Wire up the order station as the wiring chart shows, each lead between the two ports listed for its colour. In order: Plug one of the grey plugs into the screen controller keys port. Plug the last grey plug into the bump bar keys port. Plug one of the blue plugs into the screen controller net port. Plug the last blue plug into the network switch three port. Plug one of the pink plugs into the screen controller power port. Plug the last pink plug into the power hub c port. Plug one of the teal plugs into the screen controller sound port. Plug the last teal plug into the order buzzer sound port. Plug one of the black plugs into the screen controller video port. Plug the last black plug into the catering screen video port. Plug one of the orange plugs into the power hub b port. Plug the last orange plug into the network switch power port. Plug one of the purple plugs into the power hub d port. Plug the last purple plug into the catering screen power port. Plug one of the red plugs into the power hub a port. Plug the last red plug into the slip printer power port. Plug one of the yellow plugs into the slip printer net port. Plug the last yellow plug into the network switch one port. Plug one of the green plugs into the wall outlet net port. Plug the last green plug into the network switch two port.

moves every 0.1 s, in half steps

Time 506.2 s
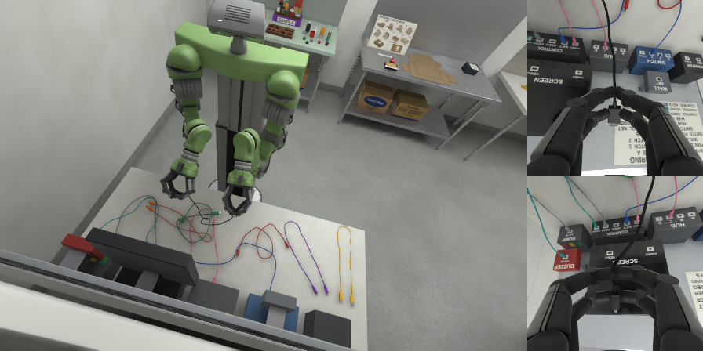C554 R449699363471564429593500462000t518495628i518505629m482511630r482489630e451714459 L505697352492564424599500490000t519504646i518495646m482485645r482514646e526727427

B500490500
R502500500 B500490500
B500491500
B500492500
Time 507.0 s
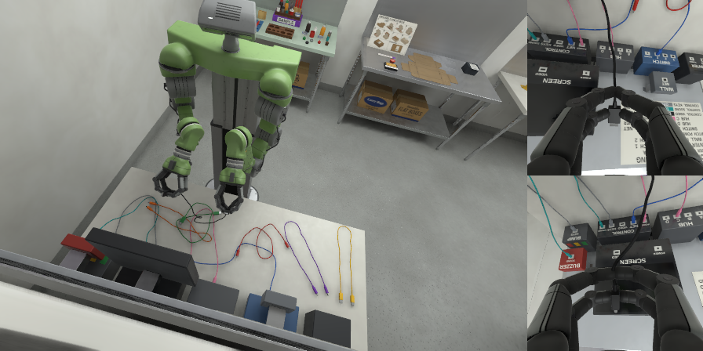C554 R442700365472565429593500463000t518495628i518505629m482511630r482489630e444715460 L498697354492564424599500490000t519504646i518495646m482485645r482514646e520727429

hold
B501499500
B500498500
B500496500
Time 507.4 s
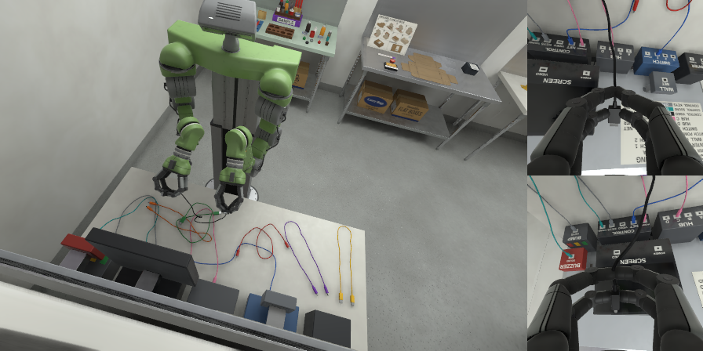C554 R442699365471564429593500463000t518495628i518505629m482511630r482489630e444715460 L498697354492564424599500490000t519504646i518495646m482485645r482514646e519727429

B500494500
B500493500
B500492499
B500491499
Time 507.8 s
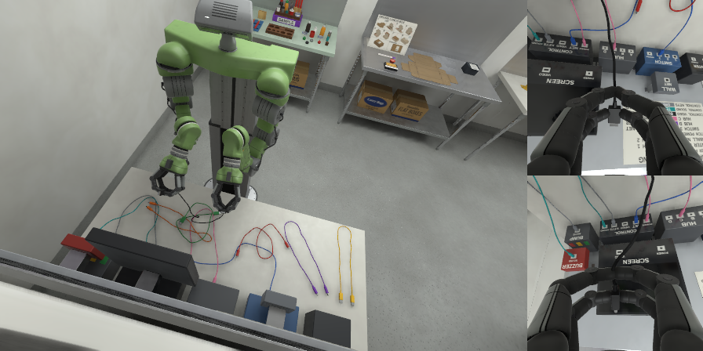C554 R439700366471564429593500462000t518495628i518505629m482511630r482489630e441715461 L495697355492564424599500490000t519504646i518495646m482485645r482514646e517727430

B500490500
B499490500
B500490500
B500489500
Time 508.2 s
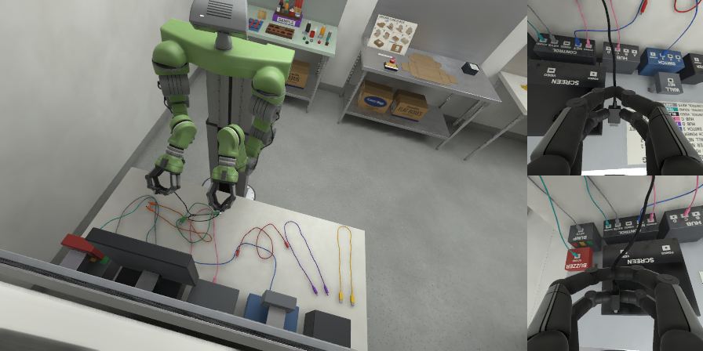C554 R435700367471565429593500462000t518495628i518505629m482511630r482489630e437715462 L491697356492564424599500490000t519504646i518495646m482485645r482514646e512727431

B500489500
B499490500
B500492500
B500492500
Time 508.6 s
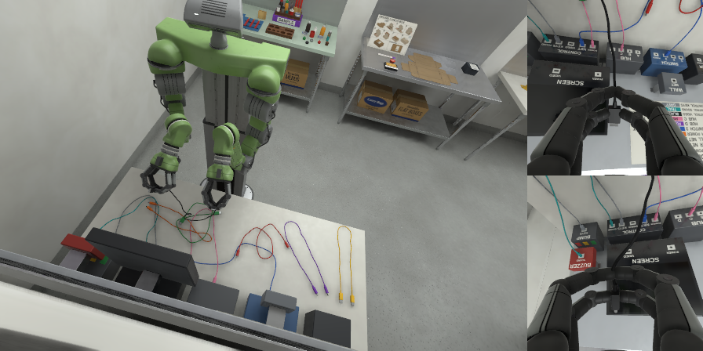C554 R431700368471565429593500462000t518495628i518505629m482511630r482489630e433715463 L487697357492564424599500490000t519504646i518495646m482485645r482514646e508727432

B500493499
B500494500
B500496500
hold
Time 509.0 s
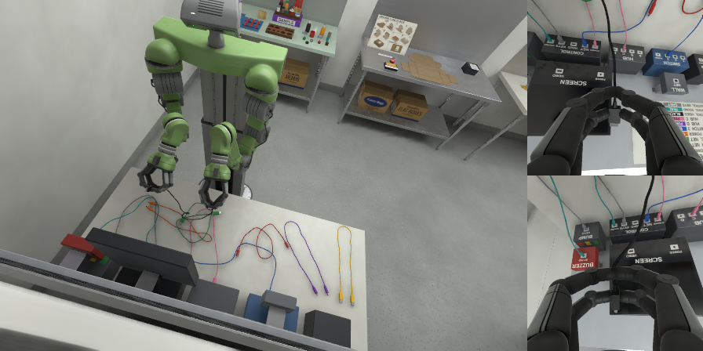C554 R428700369471565429593500462000t518495628i518505629m482511630r482489630e431715464 L484697357492564424599500490000t519504646i518495646m482485645r482514646e506727433

hold
B500499500
B500496500
B500493500
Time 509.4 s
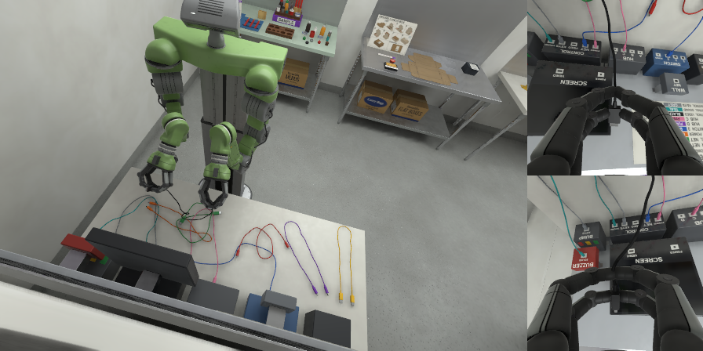C554 R428699369471564429593500462000t518495628i518505629m482511630r482489630e430715464 L484697358492564424599500490000t519504646i518495646m482485645r482514646e505727433

B500492500
B500491500
B500490499
B499490499
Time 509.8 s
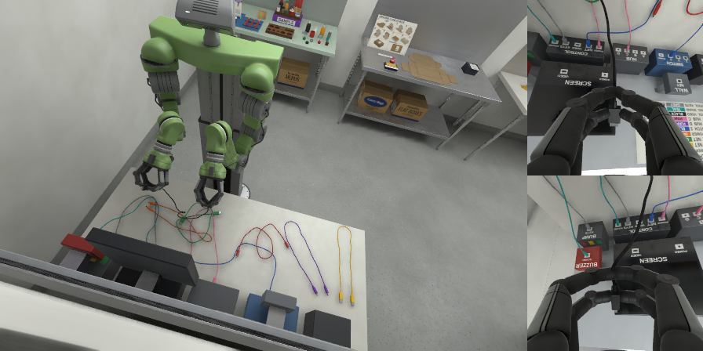C554 R424700370471564429593500462000t518495628i518505629m482511630r482489630e426715465 L480697359492564424599500490000t519504646i518495646m482485645r482514646e501727434

B499492500
B500494500
B500496500
hold
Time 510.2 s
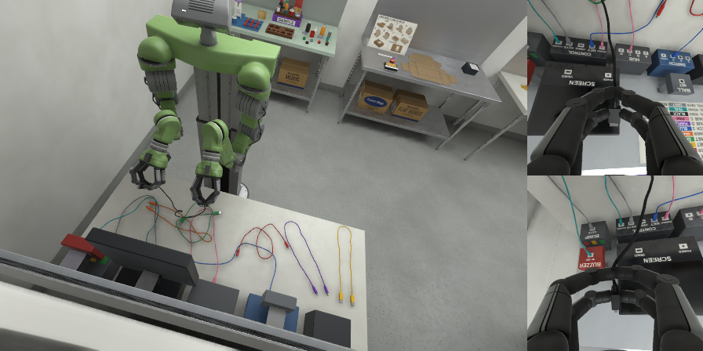C554 R421699371471564429593500462000t518495628i518505629m482511630r482489630e424715466 L477697360492564424599500489000t519504646i518495646m482485645r482514646e499727434

hold
hold
hold
hold
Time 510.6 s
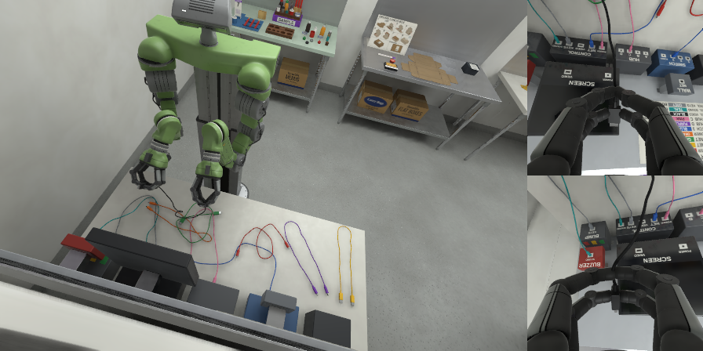C554 R421700371471564429593500462000t518495628i518505629m482511630r482489630e424715466 L477697359492564424599500489000t519504646i518495646m482485645r482514646e499727435

hold
R498500504 L492512499504500500500
R493500505 L481532494510502499500
R487500507 L463560486518504498500
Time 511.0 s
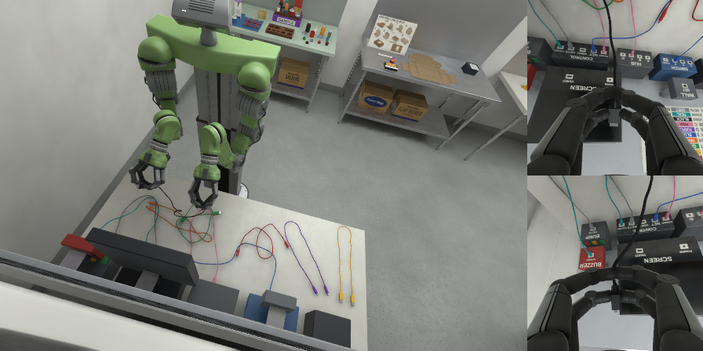C554 R420700371471564429593500462000t518495628i518505629m482511630r482489630e423715466 L474702358492568427599500489000t519504646i518495646m482485645r482514646e498727434

R481500508502498498500 L450584480527504497500
R475502509 L440600475533506496500
R469504511502498498500 L436606475535506496500
R464504514504498500500 L434608475535506496500
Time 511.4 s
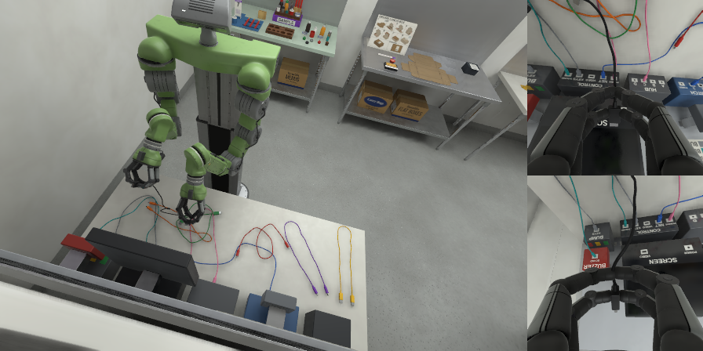C554 R415701373473566430593499464000t518495628i518505629m482511630r482489630e422715468 L462724353492584446599500485000t519504646i518495646m482485645r482514646e495729431

R460504516504496500500 L434608475533506496500
R460502516504496498500 L434608475533508496500
R460504516 L435608473535508496500
R460504516504498498500 L435608473535506494500
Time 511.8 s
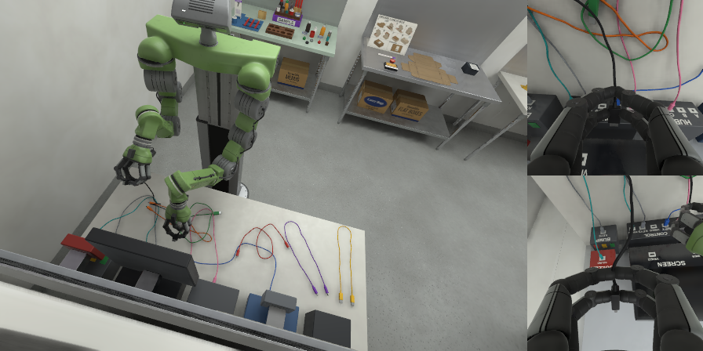C554 R406702376475568431594500466000t518495628i518505629m482511630r482489630e419716470 L448748348494595469598500481000t519504646i518495646m482485645r482514646e489728423

R460504514 L437604469533506494500
R462504514504498498500 L448586462527504497500
R466504512 L463564454520502498500
R475502511502498500500 L477542449514502500500
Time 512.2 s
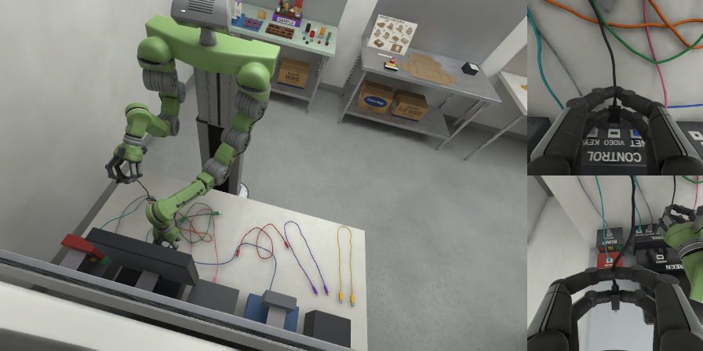C554 R398703378477570432594500467000t518495628i518505629m482511630r482489630e417716471 L437765339498599489598500478000t519504646i518495646m482485645r482514646e482720411

R481502510502498500500 L487526450510502499500
R487500509 L492516463
R493498505 L497508475502500500500
R498498504 L499502488
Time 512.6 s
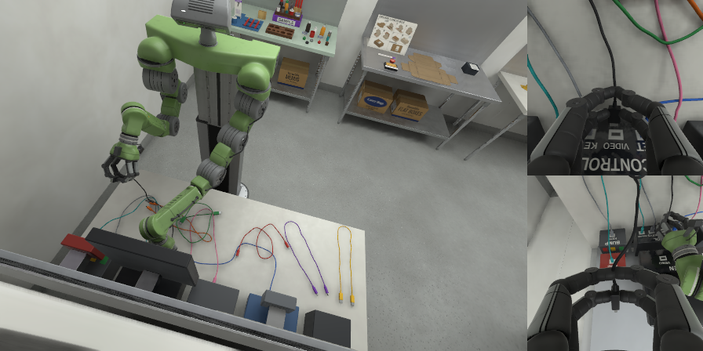C554 R395703379477571433595500468000t518495628i518505629m482511630r482489630e417716472 L436769332499600494598500478000t519504646i518495646m482485645r482514646e478711402

hold
hold
hold
hold
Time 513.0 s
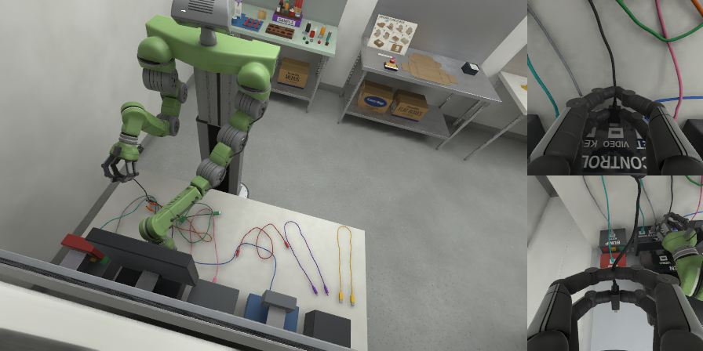C554 R395703379477571433595500468000t518495628i518505629m482511630r482489630e417716472 L436769332498600493598500478000t519504646i518495646m482485645r482514646e478710402

hold
L504496502
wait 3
L502498500
L502500496
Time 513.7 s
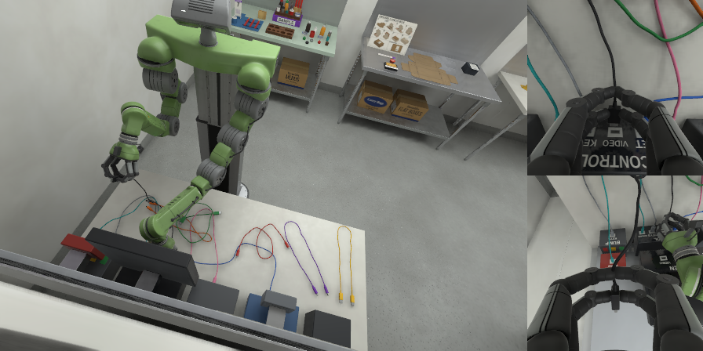C554 R395703379477571433595500468000t518495628i518505629m482511630r482489630e417716472 L436769332498600493598500478000t519504646i518495646m482485645r482514646e478710402

L501500492
L501500488500500502500
L502498486
L501498488
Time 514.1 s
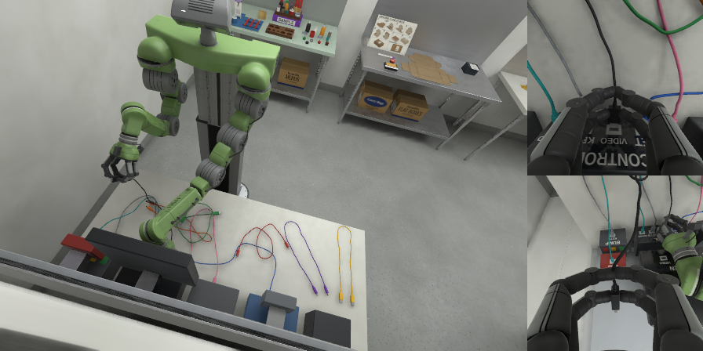C554 R395703379477571433595500468000t518495628i518505629m482511630r482489630e417716472 L436769329498600493598501478000t519504646i518495646m482485645r482514646e478708400

L501498490
L501498492
L499494492498500502500
L497492490494500501500
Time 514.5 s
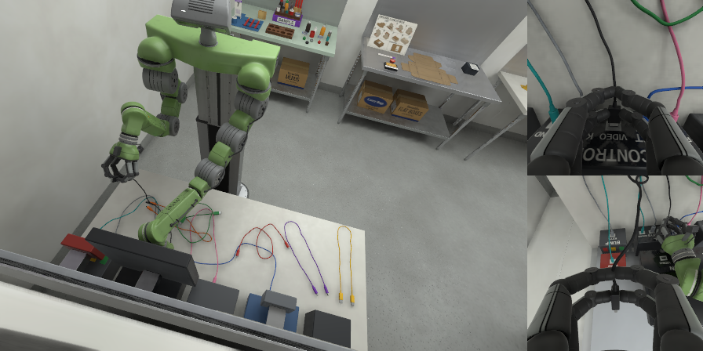C554 R395703379477571433595500468000t518495628i518505629m482511630r482489630e417716472 L436769327497600493598501478000t519504646i518495646m482485645r482514646e477705398

L498490486494500501500
L498492482
L496492477
L496492477
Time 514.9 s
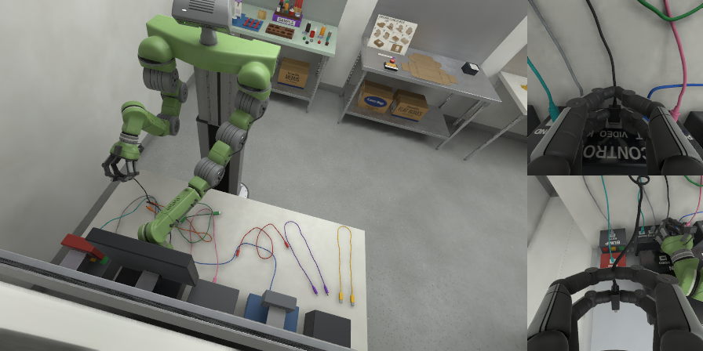C554 R395703380477570433595500468000t518495628i518505629m482511630r482489630e417716472 L435769326497600492598501478000t519504646i518495646m482485645r482514646e476703397

L497492475
L498494482
hold
hold
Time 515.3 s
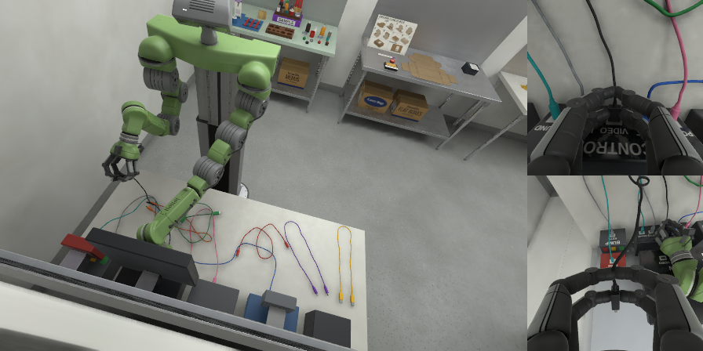C554 R395703380477570433595500468000t518495628i518505629m482511630r482489630e417716472 L435769325497600492598501478000t519504646i518495646m482485645r482514646e476700395

L501496492
L502494500
L502496500
L502496500
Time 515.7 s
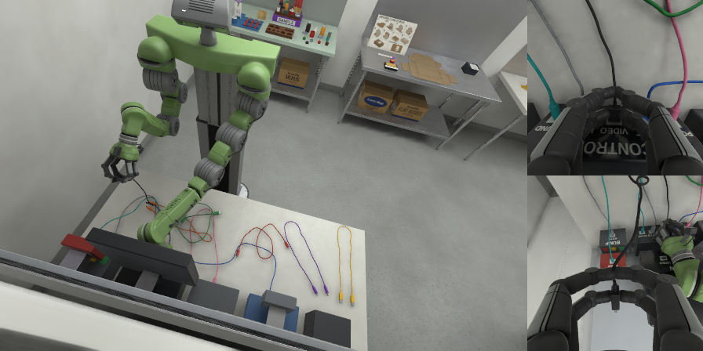C554 R395703379477571433595500468000t518495628i518505629m482511630r482489630e416716471 L435769325497600491598501478000t519504646i518495646m482485645r482514646e477703397

hold
hold
hold
hold
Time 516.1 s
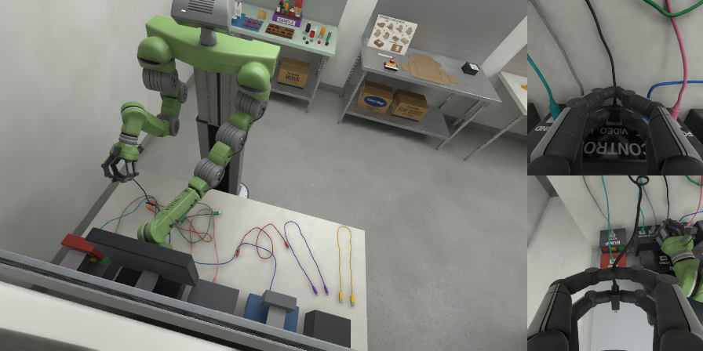C554 R395703379477571433595500468000t518495628i518505629m482511630r482489630e417716472 L435769325497600491598501478000t519504646i518495646m482485645r482514646e477704397

hold
Lt500463471i500550452m500550461r500450459
Lt500475482i500537470m500539475r500461474
Lt500499496i500508493m500514494r500486494
Lt500515501i500486500m500496501r500505501
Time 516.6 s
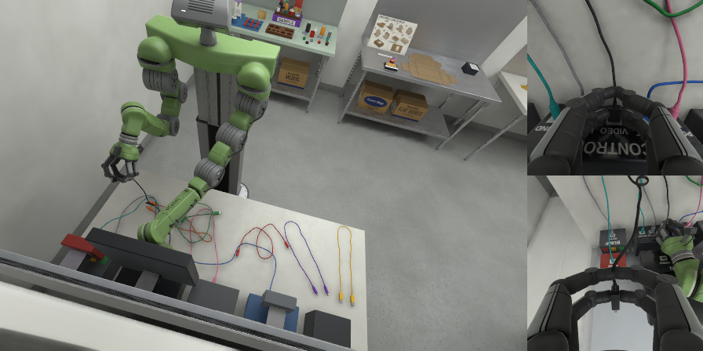C554 R395703379477571433595500468000t518495628i518505629m482511630r482489630e417716472 L435769325497600491598501478000t519505645i518495646m482485646r482514646e477704397

Lt500516501i500482501m500494501r500507501
Li500480502m500494501r500508501
Li500490501m500495501r500505500
Li500498500m500498500r500502500
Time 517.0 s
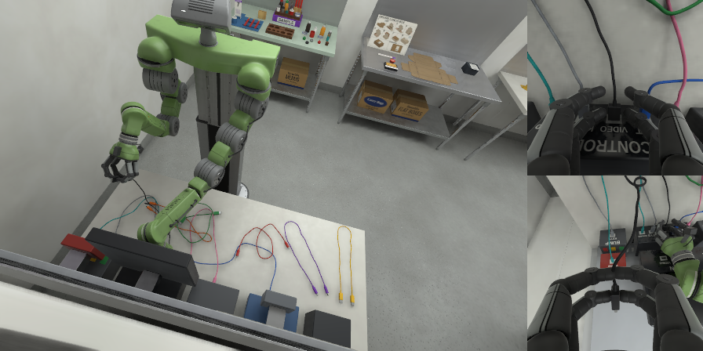C554 R395703379477571433595500468000t518495628i518505629m482511630r482489630e417716472 L435768325497600491598501478027t519521646i518477647m482479647r482522647e477704397

L502496504r500499500
L503492506m500501500r500499500
L503484508m500501500
L505474513
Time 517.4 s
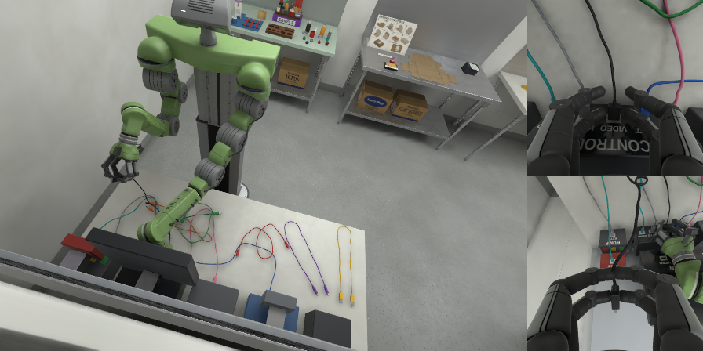C554 R395703379477571433595500468000t518495628i518505629m482511630r482489630e417716472 L435767325497599490598501478027t519521646i518478646m482479647r482521647e477705398

L512460519500498500500
L534450534498494502500
L555440544498490502500
L573436552498488502500
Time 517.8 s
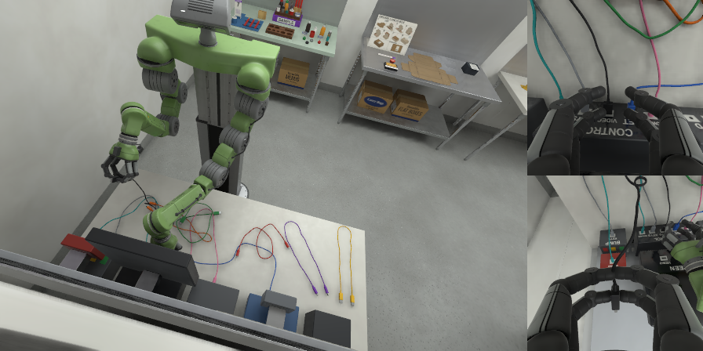C554 R395703379477571433595500468000t518495628i518505629m482511630r482489630e417716472 L441757332496599489598502482027t519521646i518478646m482479647r482521647e482713404

L580432555498486504500
L584434556498484504500
L583436553498484502500
L577440551500486502500
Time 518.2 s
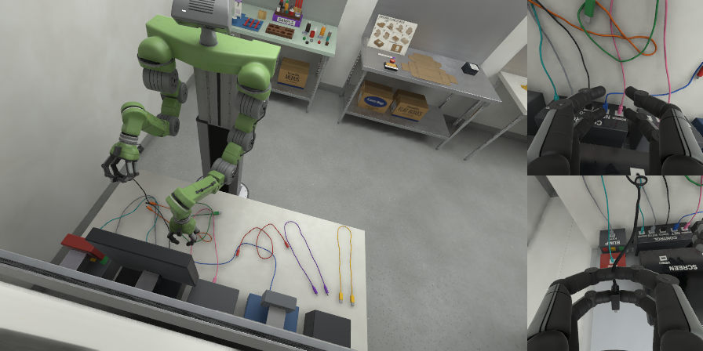C554 R395703379477571433595500468000t518495628i518505629m482511630r482489630e417716472 L458743343494599485600504492027t519521646i518479646m482479647r482521647e491719413

L573442548500486502500
L575440551498486500500
L578438555498486500500
L580438555498486502500
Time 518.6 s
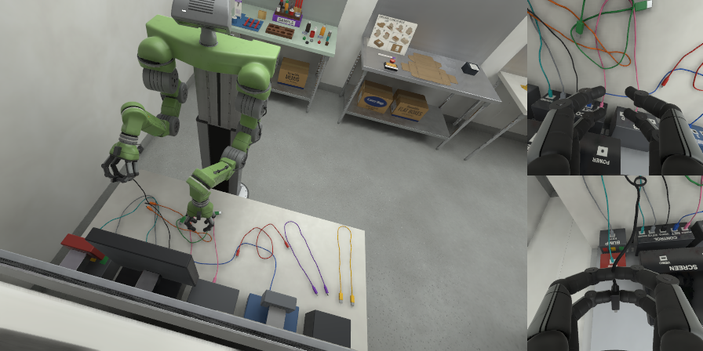C554 R395703379477571433595500468000t518495628i518505629m482511630r482489630e417716472 L474731353494598482600506502027t519521646i518479646m482479647r482521647e501710425

L575442549498486502500
L553462532498490500500
L523486515
hold
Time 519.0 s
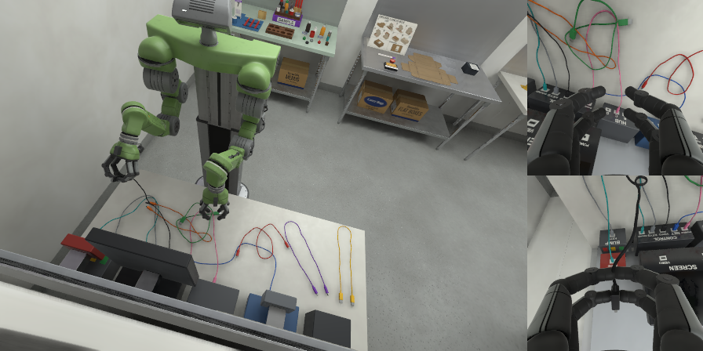C554 R395703379477570433595500468000t518495628i518505629m482511630r482489630e417716472 L484722360494598479599508509027t519521646i518479646m482479647r482521647e506704434

L500500500
hold
hold
hold
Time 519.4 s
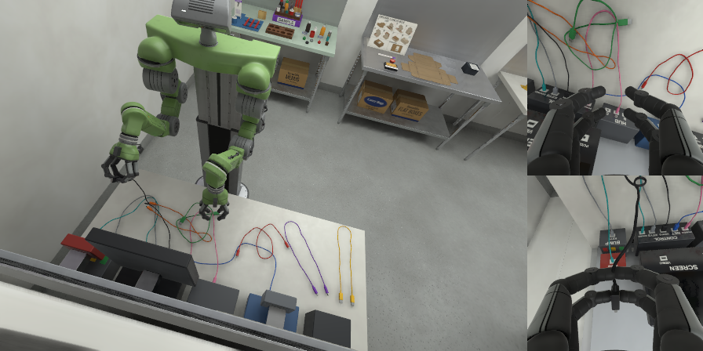C554 R395703379477571433595500468000t518495628i518505629m482511630r482489630e417716472 L484723360495598480599507509027t519521646i518479646m482479647r482521647e506704434

hold
L500500502
hold
L500500504
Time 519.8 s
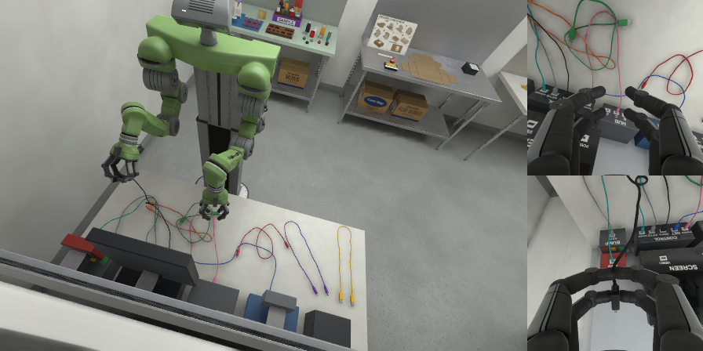C554 R395703379477571433595500468000t518495628i518505629m482511630r482489630e417716472 L484723360495598480599507509027t519521646i518479646m482479647r482521647e506704434

hold
hold
hold
hold
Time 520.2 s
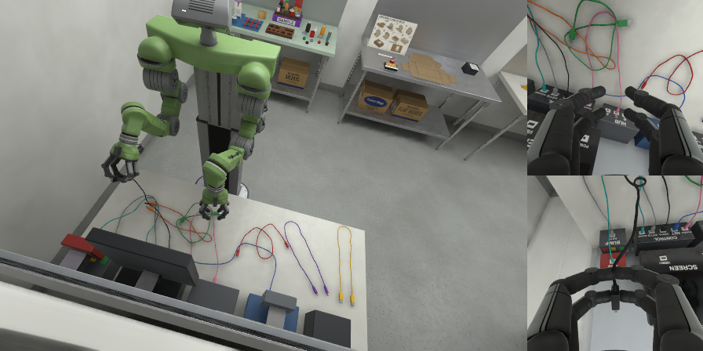C554 R395703379477571433595500468000t518495628i518505629m482511630r482489630e417716472 L484723360495598480599507509027t519521646i518479646m482479647r482521647e506704435

L502498502
L504498502500498500500
hold
hold
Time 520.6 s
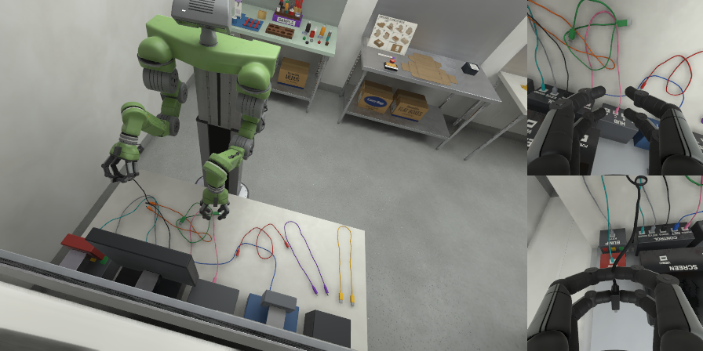C554 R395703379477571433595500468000t518495628i518505629m482511630r482489630e417716472 L485723360495598480599507509027t519521646i518479646m482479647r482521647e507704435

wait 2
L500498502
hold
B500501500
B500503500
B500505500
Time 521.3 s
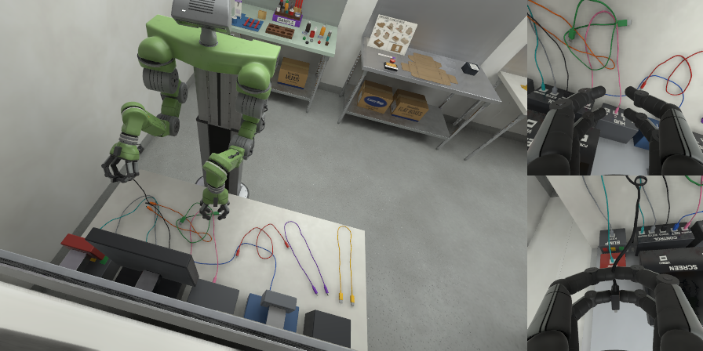C554 R395703379477571433595500468000t518495628i518505629m482511630r482489630e417716471 L485722360495598480599507509027t519521646i518479646m482479647r482521647e507703434

B500507500
B500508500
B500509500
B500510500
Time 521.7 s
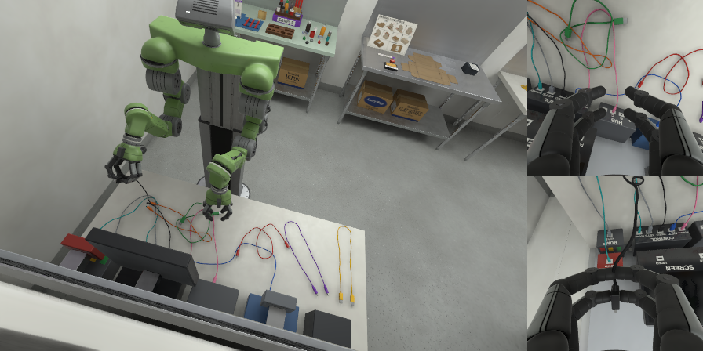C554 R399703378477571433595500468000t518495628i518505629m482511630r482489630e420716471 L488722359495598480599507509027t519521646i518479646m482479647r482521647e510703434

B500510500
B500510500
B500510500
B500510500
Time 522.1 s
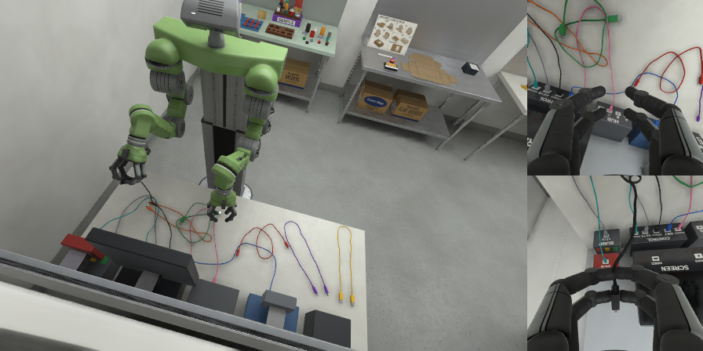C554 R403703377477571433595500468000t518495628i518505629m482511630r482489630e424716470 L492722358495598480599507509027t519521646i518479646m482479647r482521647e514703433

B500510500
B500509500
B500508500
B500506500
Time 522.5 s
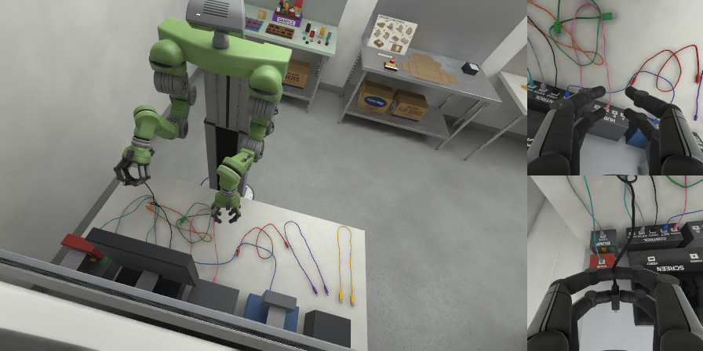C554 R407703376477571433595500468000t518495628i518505629m482511630r482489630e428716469 L496723357495598480599507509027t519521646i518479646m482479647r482521647e518703432

B500505500
B500503500
hold
B500501500
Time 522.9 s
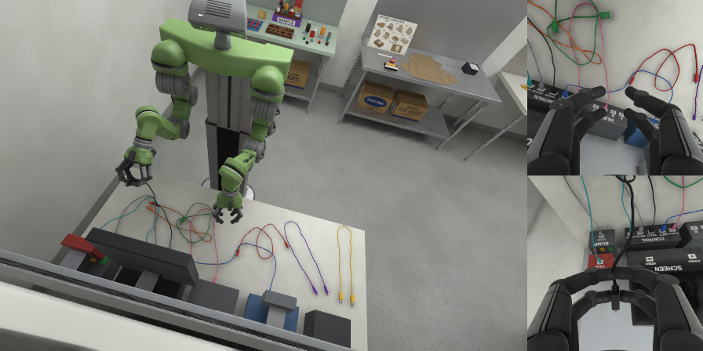C554 R408703376477571433595500468000t518495628i518505629m482511630r482489630e429716468 L498723357495598480599507509027t519521646i518479646m482479647r482521647e519703431

B500502500
B500504500
B500505500
B500507500
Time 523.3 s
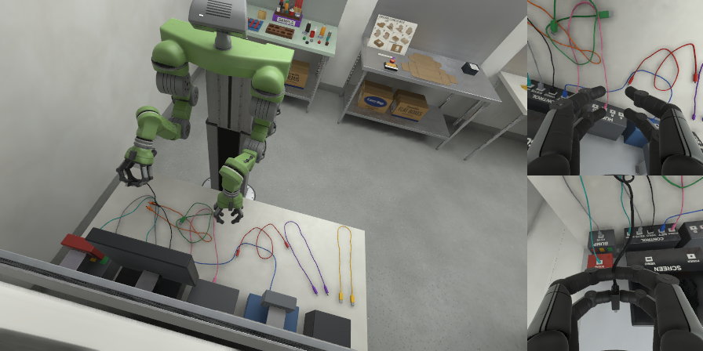C554 R409703375477571433595500468000t518495628i518505629m482511630r482489630e431716468 L499722357495598480599507509027t519521646i518479646m482479647r482521647e521703431

B501508500
B501509500
B500510500
B500510500
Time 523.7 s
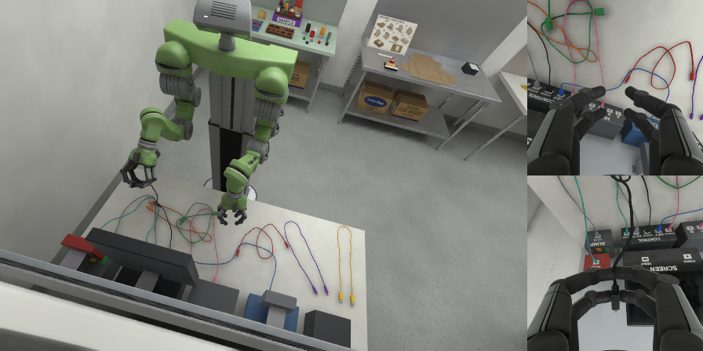C554 R413703374477571433595500468000t518495628i518505629m482511630r482489630e434716467 L502723355495598480599507509027t519521646i518479646m482479647r482521647e524703430

B500510500
B500510500
B500510500
B500510500
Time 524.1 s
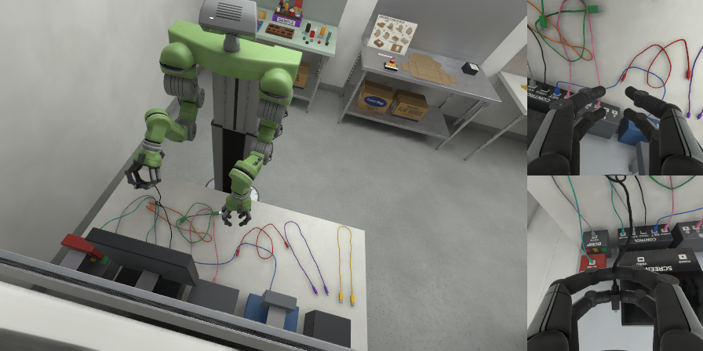C554 R417703373477571433595500468000t518495628i518505629m482511630r482489630e439716466 L507722355495598480599507509027t519521646i518479646m482479647r482521647e528703429

B500509500
B500508500
B500506501
B500504500
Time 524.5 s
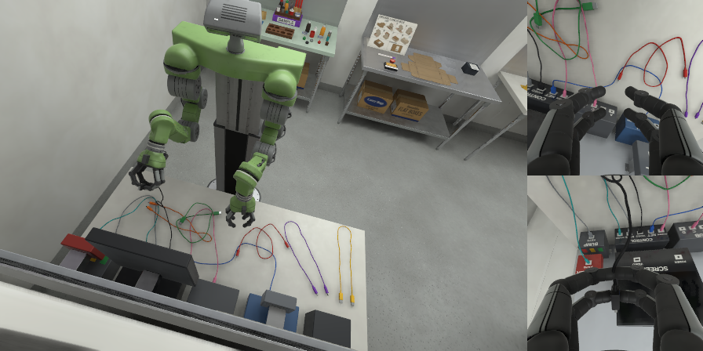C554 R421703372477571433595500468000t518495628i518505629m482511630r482489630e442716465 L510723354495598480599507510027t519521646i518479646m482479647r482521647e532703428

B500503500
hold
hold
B500502500
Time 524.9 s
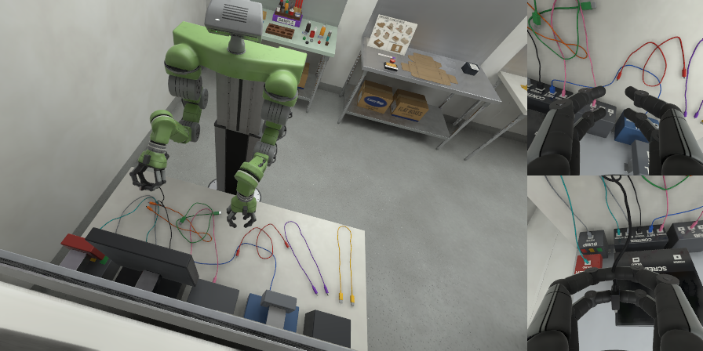C554 R421703372477571433595500468000t518495628i518505629m482511630r482489630e443716465 L511722354495598480599507510027t519521646i518479646m482479647r482521647e533703428

B500504500
B500506500
B500507500
B500508500
